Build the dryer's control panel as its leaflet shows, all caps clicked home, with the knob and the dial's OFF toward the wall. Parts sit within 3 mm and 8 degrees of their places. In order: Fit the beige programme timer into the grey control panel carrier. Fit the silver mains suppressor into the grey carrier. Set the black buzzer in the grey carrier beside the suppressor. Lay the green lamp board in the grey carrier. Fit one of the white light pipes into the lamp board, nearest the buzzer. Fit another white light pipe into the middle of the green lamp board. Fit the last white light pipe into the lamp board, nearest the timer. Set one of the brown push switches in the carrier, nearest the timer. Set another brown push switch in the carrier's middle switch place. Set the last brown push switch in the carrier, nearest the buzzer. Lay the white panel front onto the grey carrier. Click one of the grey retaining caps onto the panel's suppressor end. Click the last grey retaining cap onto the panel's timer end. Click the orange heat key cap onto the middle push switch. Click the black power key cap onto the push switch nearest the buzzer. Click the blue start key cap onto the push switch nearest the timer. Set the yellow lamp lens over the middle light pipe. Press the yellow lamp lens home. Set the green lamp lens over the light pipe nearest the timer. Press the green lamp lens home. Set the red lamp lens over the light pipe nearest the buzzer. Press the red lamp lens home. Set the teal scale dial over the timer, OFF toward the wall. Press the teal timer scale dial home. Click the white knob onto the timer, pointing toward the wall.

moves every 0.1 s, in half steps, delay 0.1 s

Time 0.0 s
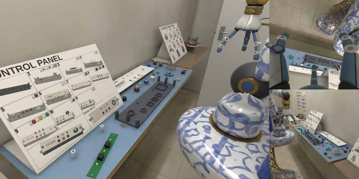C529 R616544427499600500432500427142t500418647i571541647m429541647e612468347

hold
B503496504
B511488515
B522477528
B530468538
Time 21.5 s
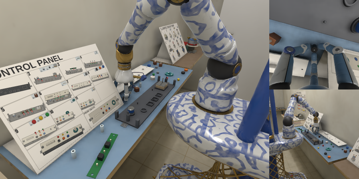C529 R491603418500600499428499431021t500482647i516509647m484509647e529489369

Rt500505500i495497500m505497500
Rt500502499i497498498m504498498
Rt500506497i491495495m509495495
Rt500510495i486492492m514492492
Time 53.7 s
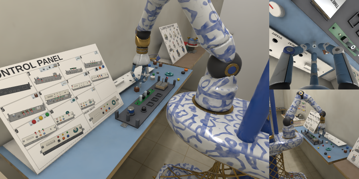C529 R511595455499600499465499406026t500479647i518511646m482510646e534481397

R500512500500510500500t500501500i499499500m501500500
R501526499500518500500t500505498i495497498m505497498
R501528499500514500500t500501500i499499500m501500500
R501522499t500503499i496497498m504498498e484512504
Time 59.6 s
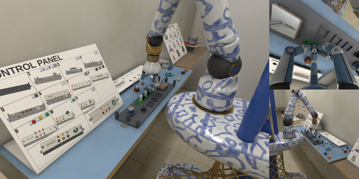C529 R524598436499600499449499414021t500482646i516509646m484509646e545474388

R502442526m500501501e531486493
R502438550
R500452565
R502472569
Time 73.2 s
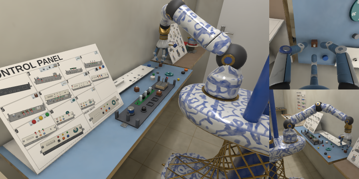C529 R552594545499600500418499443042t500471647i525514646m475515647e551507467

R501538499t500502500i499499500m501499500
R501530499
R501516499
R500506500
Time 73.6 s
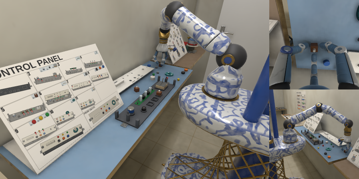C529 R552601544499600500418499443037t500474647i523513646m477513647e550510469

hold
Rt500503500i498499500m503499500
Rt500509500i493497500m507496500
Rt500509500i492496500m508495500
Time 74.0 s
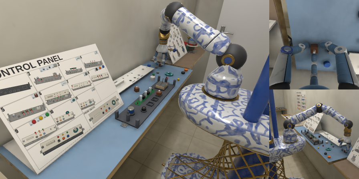C529 R552602544499600500418499443035t500475647i522512646m478513647e550510469

Rt500504499i495497499m505497498
Rt500506497i491494496m509495496
Rt500510495i487492493m512493493
Rt500508496i490493494m509495495
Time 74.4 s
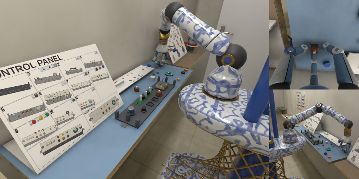C529 R552602544499600500418499443023t500481646i517510646m484509646e550510469

Rt500506497i492495496m506497497
Ri493495496
hold
hold
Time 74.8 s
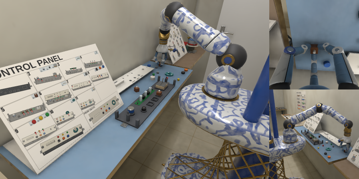C529 R552602544499600500418499443022t500481646i517510646m485509645e550510469

R499470496500496500500
R493442484500492500500e499470476
R478440450500484500500e491452446
R458450414500474500500t500507497i491493496m507496497e486436420
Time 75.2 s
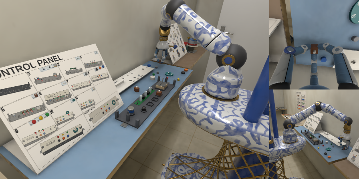C529 R551594541499600500421499439022t500481646i517510646m485509645e550507466

R450468391500468500500t500508497i490492495m508495497e486436406
R447490382499464499500t500509496i489491494m509494496e492446406
R446500381499458499500e499452411
R446500381499456499500t500510496e507456414
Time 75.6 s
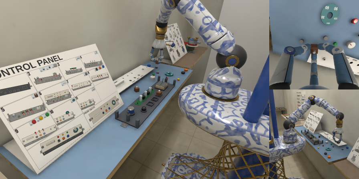C529 R540589517499600501439500421021t500481646i517509646m485508645e548493446

R445498379499454499500e514460418
R443500381499452499500e520464424
R443500381499450499500e524468431
R446500381497450500500e526472437
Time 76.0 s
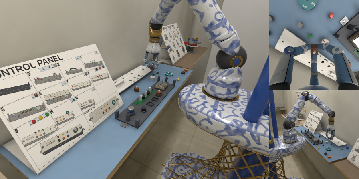C529 R529589490499600501471501404021t500481646i517509646m485508645e551483427

R453500380497452500500
R462500377499452499500
R479500372499452499500t500508496i491492495m506496497
R497500368497454500500t500509496i489492494m508495496e557472455
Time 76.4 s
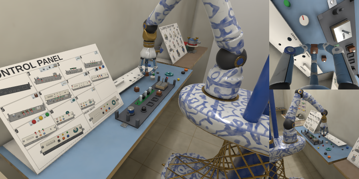C529 R520589462499600500509501400021t500481646i517509646m485508645e559477414

R516500370497458500500t500508496i491492495m506496497
R527500374499462499500t500509496i489492494m508495496
R533508377499466499500t500510496i489491494
R532520385497470500500
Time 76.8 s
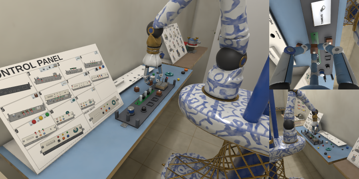C529 R524589434499600500539500408021t500481646i517509646m485508645e574470406

R521536423497480500500
R511544459499488499500
R505530485
hold
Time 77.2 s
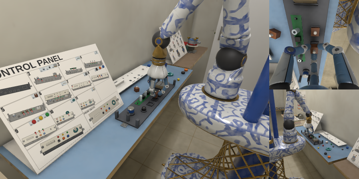C529 R529597419500600500552500414021t500481646i517509646m485508645e575470402

Rt500508496i491492495m506496497
Rt500507497i493493496m503497498
hold
R500504500499502501500
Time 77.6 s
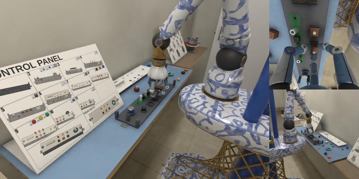C529 R529597419500600499552500414022t500481646i517509646m485508645e575470402

R500508500500504500500
R499508501500504500500
R499506499e492504491
R500506500
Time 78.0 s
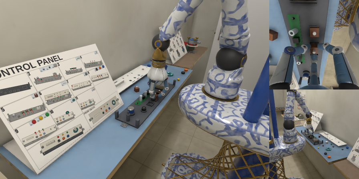C529 R529599419500600499549499413022t500481646i517509646m485508645e574471402

R500506500
R501506501
R500504500
R500502500
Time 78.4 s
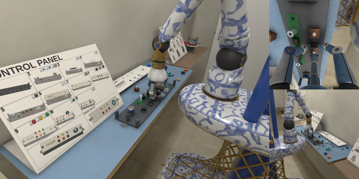C529 R529600419500600499549499413022t500481646i517509646m484508645e572471401

Ri492492495
Rt501509496i490492495m506497498
Rt501510496i489491494m507496497
Rt500508496i492493495m506496497
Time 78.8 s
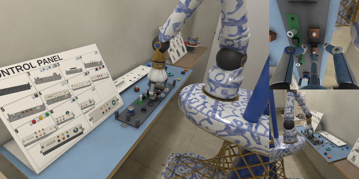C529 R529600419499600499549499413021t500481646i517509646m485508646e572471401

Rt500502499i497497499m502499499
Rt500499500i501500500m499500500
Rt500499500m498501500
Rt500498500i502501500m498501500
Rt500498500i502501500m498501500
Rt500495500i504502500m495503500
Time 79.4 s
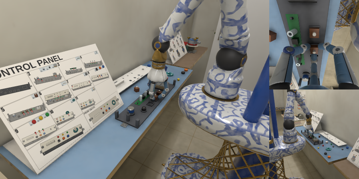C529 R529600419499600499549499413025t500479646i519510646m483509646e572471401

Rt500495500i504502500
Ri503502501m496503501
Rm497502501
R500494500t500497501i502502501m496502501
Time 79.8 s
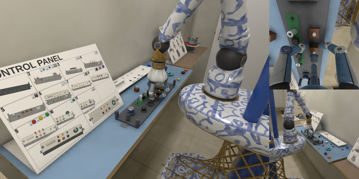C529 R529600419499600499549499413036t500474646i523513646m478512646e572472401

R497470503500502500500
R490448512500508500500
R463448543500526500500m499501500
R434464573501544499500e458516493
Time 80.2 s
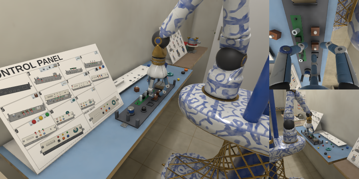C529 R528594420499600499547499412041t500471647i524514647m475514647e577469403

R418484588501552499500e421534486
R422502586500550500500e410546494
R441518569500538500500
R463528543501522501500
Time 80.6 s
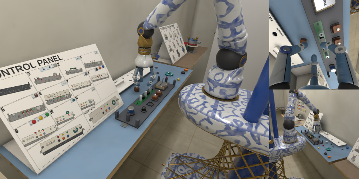C529 R512590437500600499513499401042t500471647i524514647m475514647e563476402

R482520519500510503500
hold
R500500500
hold
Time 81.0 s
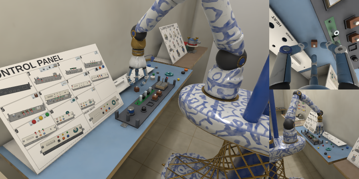C529 R506594443500600499503499400042t500471647i524514647m475514647e555481403

R500504500t500502500i499499500m502499500
R500518500t500504498i495497498m504498498
R500532500t500502500i499499500m502499500
R501534501
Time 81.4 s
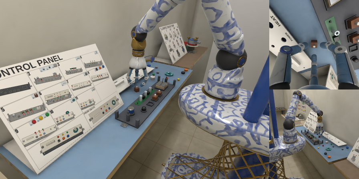C529 R506597442499600499503499400036t500474646i522513646m477513646e553482403

R503530500
R501518499
hold
hold
